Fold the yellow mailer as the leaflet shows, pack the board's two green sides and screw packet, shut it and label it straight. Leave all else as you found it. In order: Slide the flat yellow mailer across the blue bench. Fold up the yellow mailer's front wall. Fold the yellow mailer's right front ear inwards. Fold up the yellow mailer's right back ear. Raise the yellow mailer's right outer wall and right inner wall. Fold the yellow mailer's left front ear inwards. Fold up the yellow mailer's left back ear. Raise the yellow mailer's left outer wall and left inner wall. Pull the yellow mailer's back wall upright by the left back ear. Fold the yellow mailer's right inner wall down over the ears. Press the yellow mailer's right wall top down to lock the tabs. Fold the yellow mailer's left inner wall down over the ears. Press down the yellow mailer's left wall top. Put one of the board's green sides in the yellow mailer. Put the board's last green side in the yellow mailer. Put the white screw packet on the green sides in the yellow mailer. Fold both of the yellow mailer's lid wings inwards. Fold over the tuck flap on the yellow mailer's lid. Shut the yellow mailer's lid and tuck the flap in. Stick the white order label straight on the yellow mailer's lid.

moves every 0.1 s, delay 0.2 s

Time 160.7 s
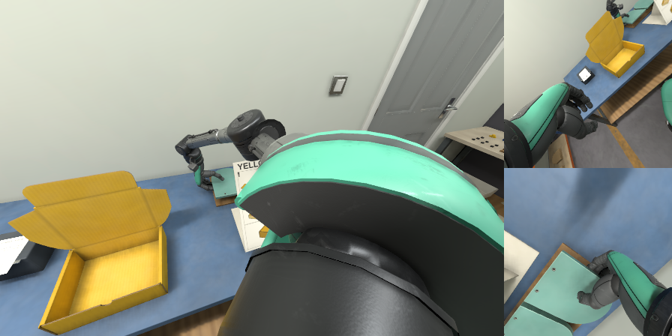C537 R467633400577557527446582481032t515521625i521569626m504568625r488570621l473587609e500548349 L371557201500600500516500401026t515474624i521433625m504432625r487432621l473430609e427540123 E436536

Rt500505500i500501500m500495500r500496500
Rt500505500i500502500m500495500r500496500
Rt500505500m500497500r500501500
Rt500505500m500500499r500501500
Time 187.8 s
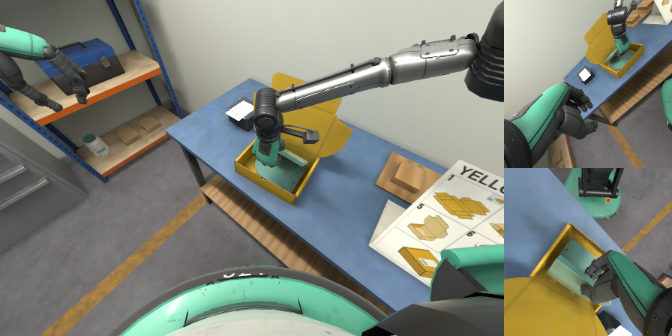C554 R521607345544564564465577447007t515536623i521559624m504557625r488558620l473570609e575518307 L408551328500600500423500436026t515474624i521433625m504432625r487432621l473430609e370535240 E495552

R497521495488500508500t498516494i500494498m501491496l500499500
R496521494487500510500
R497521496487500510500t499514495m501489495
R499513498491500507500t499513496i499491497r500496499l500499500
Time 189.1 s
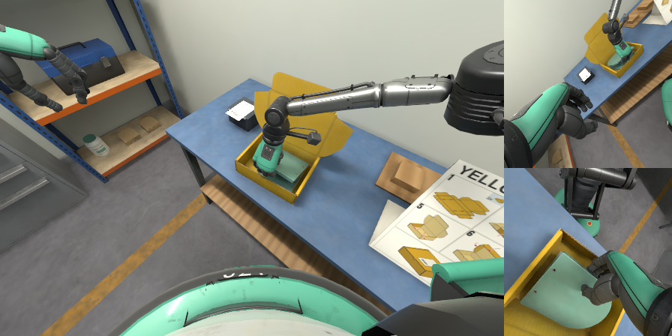C554 R519623342528587540451549428013t513535623i521564625m504560627r487563623l472569609e580532307 L408551328500600500423500436026t515474624i521433625m504432625r487432621l473430609e370535240 E495552

R501506501494500504500t501496500i500501499m500506499r501504499l500506500
R501507501494500503500t502488501i500507499m499509499r501509499l500510500
R501507500494500503500t503479501i500513499m499515498r501515498l500514500
R501507500494499503500t503472500i501520499m499518499r501516498l500515499
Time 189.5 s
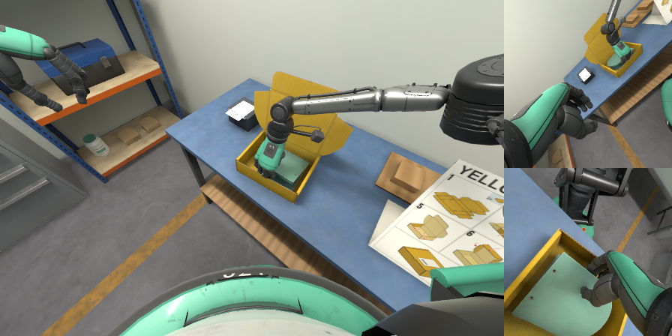C554 R519625343522592533448539424021t513531623i520569626m505564627r487567623l472573609e580536306 L408551328500600500423500436026t515474624i521433625m504432625r487432621l473430609e370535240 E495552

R501506500495499502500t501475499i501520499m500519499r501522498l500515497
R501505500496499502500t500482500i500516500m500517500r501526497l500513495
R500504499496500502500t499493501i500508501m500520499r501523496l500509496
R500503500496500503500t499499501m500517498r500510499l500504498
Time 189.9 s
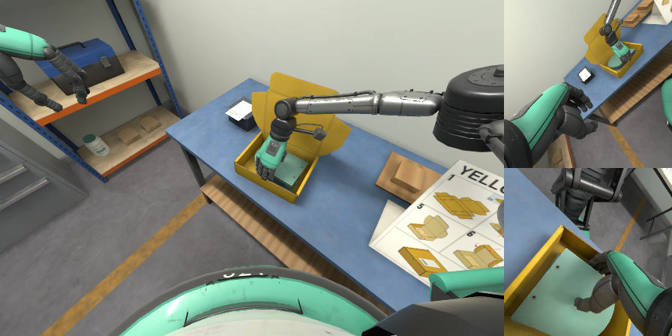C554 R519627343516595525446530421067t516504624i521589625m504582625r488585621l472591608e580539306 L408551328500600500423500436026t515474624i521433625m504432625r487432621l473430609e370535240 E495552

R500502500495500503500m500513498r499498502l500501499e496502501
R501501501495500503500r499492503l500499501
R500501501496500503500i500496500r499493502
R501501501497500502500m500501500
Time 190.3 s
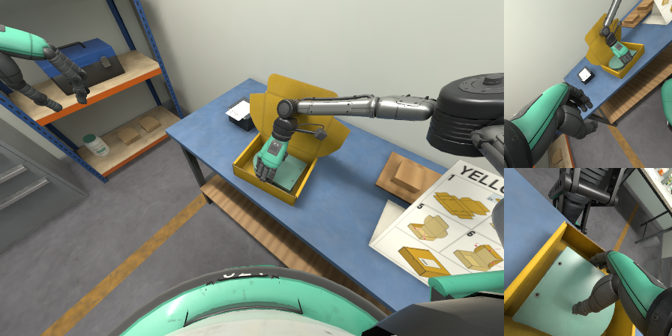C554 R520629343512598518445522420088t515497625i521599625m504601624r488604619l473598606e579541306 L408551328500600500423500436026t515474624i521433625m504432625r487432621l473430609e370535240 E495552

R501501501497499502500m500499500r500498501
R501500502497500502500i499496501m500497501
R501500502497500502500m500496501
R502500502497500502500m500494501
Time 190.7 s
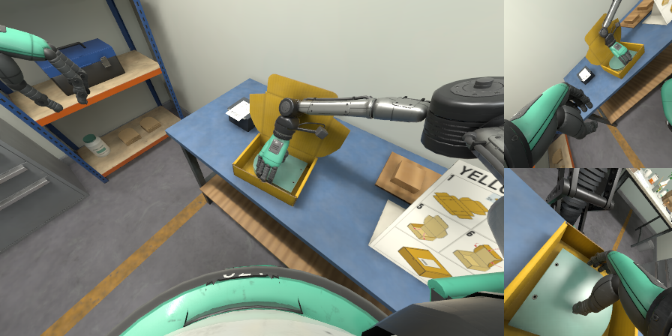C554 R520630343509599513444516418088t515498625i521598625m504604624r487598621l472597606e578543306 L408551328500600500423500436026t515474624i521433625m504432625r487432621l473430609e370535240 E495552

Rm500495501
R502500502498500501500i500497500
R501499502498500501500i500497500m500498500
R501499502498500501500
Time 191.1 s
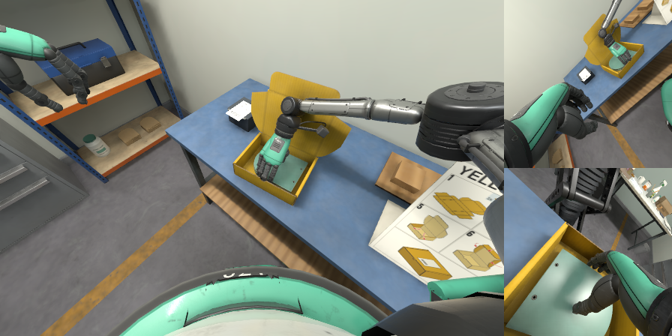C554 R520630343506599509444511418085t515498625i521596625m504598625r488597622l472597606e578544306 L408551328500600500423500436026t515474624i521433625m504432625r487432621l473430609e370535240 E495552

hold
hold
hold
R499485498502498499500t500504500m500495500r500496500l500499501
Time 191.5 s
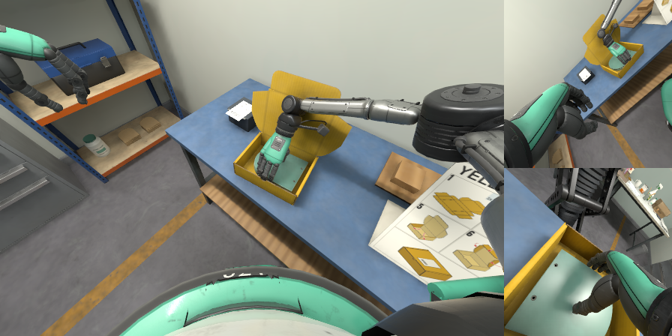C554 R520630344505600507444508418084t515497625i521595625m504597625r488597622l472597606e577545306 L408551328500600500423500436026t515474624i521433625m504432625r487432621l473430609e370535240 E495552

R496469495504496498500i500499500
R493457491509497495500t500504500m500495500r500496500l500498501e515469499
R492454486513499491500t501500500i500499500m500499500r500497500l500496502e516462497
R497451483515502490500t500506500i500495500m500498500e518460494
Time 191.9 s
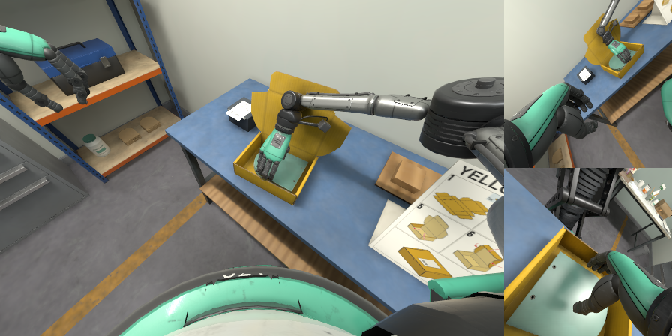C554 R520626343505599509446510417080t515499625i521594625m504594625r488595622l472597606e579542306 L408551328500600500423500436026t515474624i521433625m504432625r487432621l473430609e370535240 E495552

R506452483513504492500t500501500i500497500l500498501e522464489
R523458485508509496500t500505500i500497500m500498500
R539464486503513501500t500499500m500499500
R548467488500515503500
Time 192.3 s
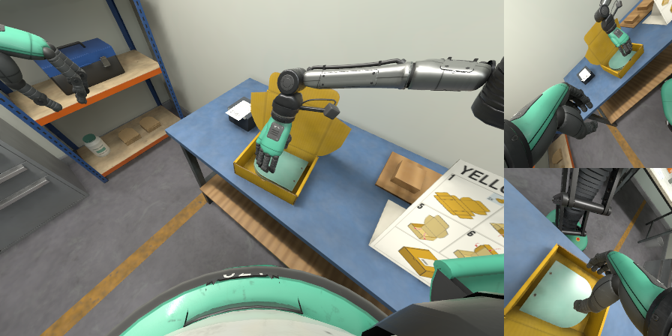C554 R519604338518594529448534422071t515504625i521591625m504591625r488591622l473592608e587526303 L408551328500600500423500436026t515474624i521433625m504432625r487432621l473430609e370535240 E495552

R549467488499515504500
R549468490499515504500m500501500e539496457 Le500499500
R549468492499516504500e535499455
R549469495499518504500e529502456
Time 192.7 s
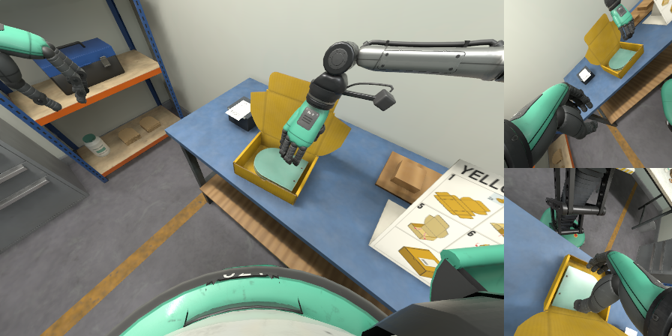C554 R536589332521594528433534435071t515504625i520590625m504590625r488591622l473592608e605521289 L408551328500600500423500436026t515474624i521433625m504432625r487432621l473430609e370535240 E495552

R550470500499519504500
R549473506499519505500
R547475512499519505500
R542478518499520505500
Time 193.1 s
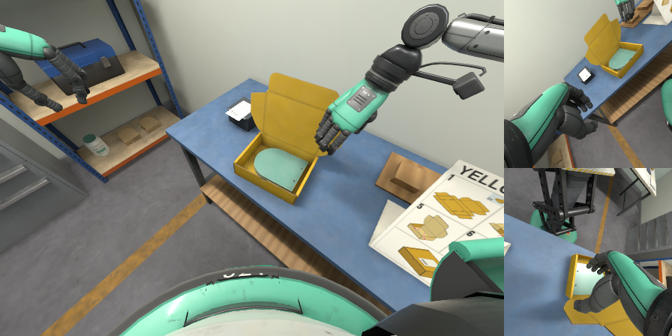C554 R557577330520595522417529453072t515504625i520590625m504591625r488591622l473592608e618522271 L408551328500600500423500436026t515474624i521433625m504432625r487432621l473430609e370535240 E495552

R539480521499520504500
R536483524499519504500
R534485526500519504500
R532486526500519505500
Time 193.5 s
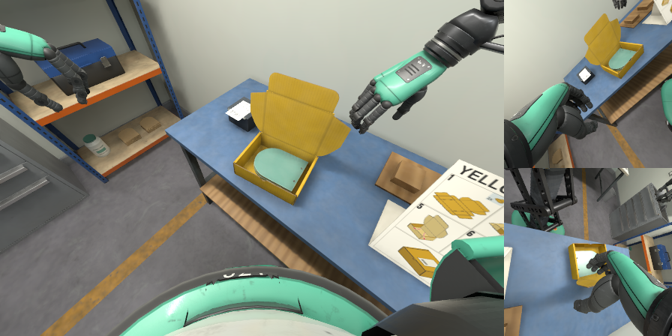C554 R574568336518597516405521478072t515504625i520590625m504591625r488591622l473592608e622524263 L408551328500600500423500436026t515474624i521433625m504432625r487432621l473430609e370535240 E495552

R531487525500519505500
R530487525500520505500
R529488524500520504500
R527488522500520504500
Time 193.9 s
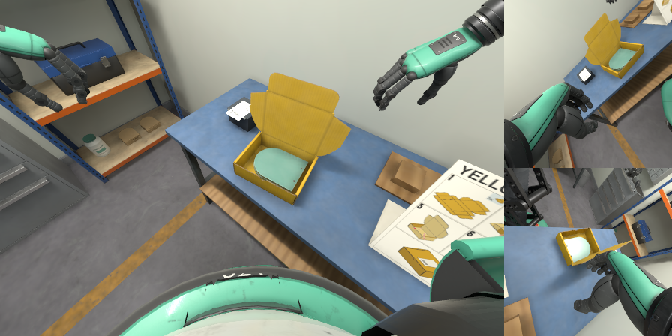C554 R586562345515598511401515501072t515504625i520590625m504591625r488591622l473592608e621524264 L408551328500600500423500436026t515474624i521433625m504432625r487432621l473430609e370535240 E495552

R525489521500519504500e496493505
R524490519500519505500
R523490519501520505500
R522491518500520505500
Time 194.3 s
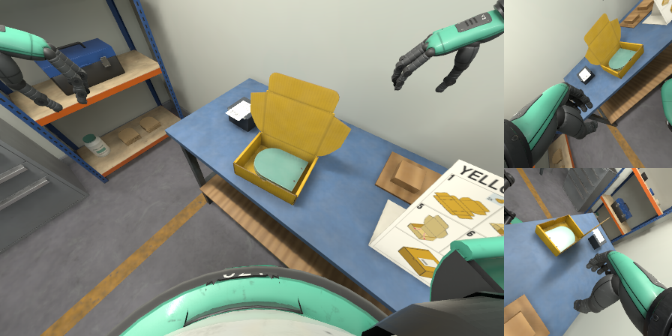C554 R598557354510599506405508529072t515504625i520590625m504591625r488591622l473592608e620522267 L408551328500600500423500436026t515474624i521433625m504432625r487432621l473430609e370535240 E495552

R520491516500518504500
R513494510500511502500
hold
hold
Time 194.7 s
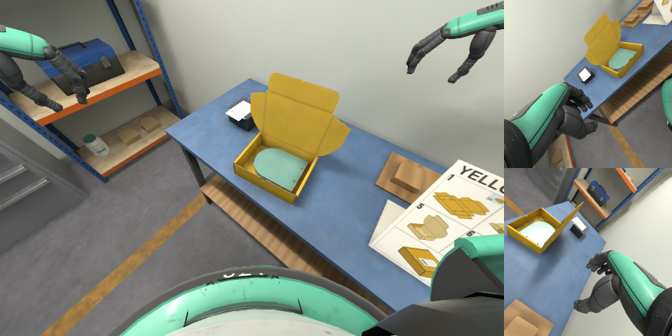C554 R607554362504600504416501554072t515504625i520590625m504591625r488591622l473592608e619521270 L408551328500600500423500436026t515474624i521433625m504432625r487432621l473430609e370535240 E495552

hold
hold
hold
B498498500
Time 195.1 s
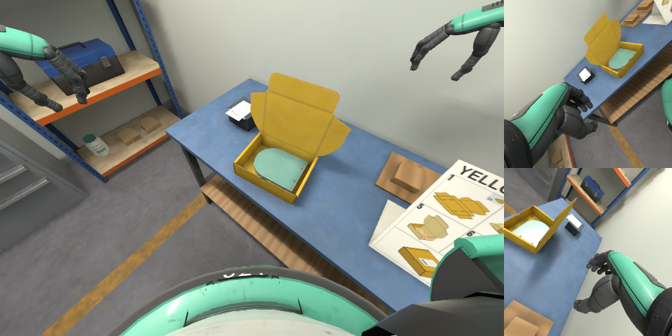C554 R609553364503600504420500560072t515504625i520590625m504591625r488591622l473592608e618520270 L408551328500600500423500436026t515474624i521433625m504432625r487432621l473430609e370535240 E495552

B495495500
B490490499
B486485498
B482481498
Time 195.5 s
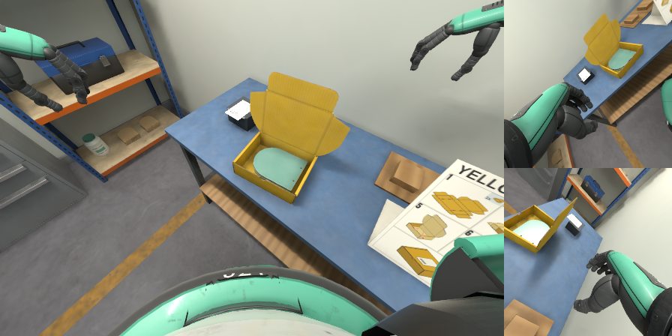C554 R609553364504600504420501560072t515504625i520590625m504591625r488591622l473592608e619520270 L409551328500600500423500436026t515474624i521433625m504432625r487432621l473430609e370535240 E495552

B478477498
B475474497
B472470496
B470468496
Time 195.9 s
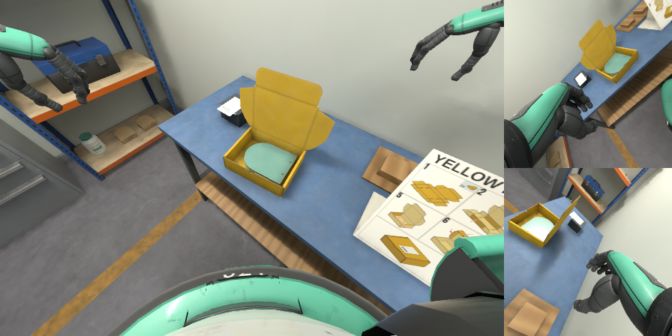C554 R609553364504600504420501560072t515504625i520590625m504591625r488591622l473592608e617520271 L408551328500600500423500436026t515474624i521433625m504432625r487432621l473430609e369535241 E495552

B467465497
B465464496
B463462496
B463461495
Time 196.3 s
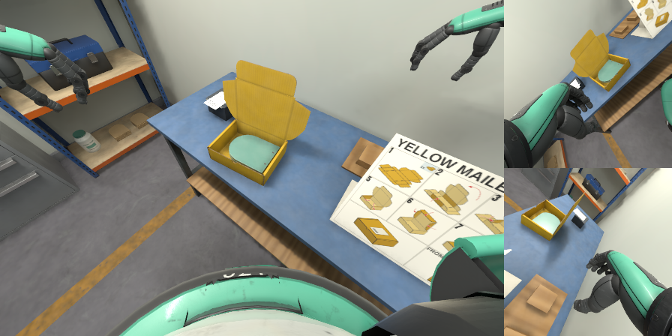C554 R609553364504600504420501560072t515504625i520590625m504591625r488591622l473592608e616520271 L408551328500600500423500436026t515474624i521433625m504432625r487432621l473430609e368535241 E495552

B462460496
B462460496
B462460496
B463461495
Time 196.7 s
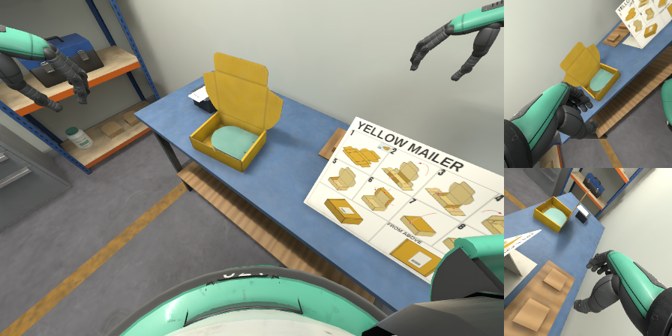C554 R609553364503600504420500560072t515504625i520590625m504591625r488591622l473592608e616520272 L408551328500600500423500436026t515474624i521433625m504432625r487432621l473430609e368535242 E495552

B465462496
B466464496
R499500501 B468467497
B471470496
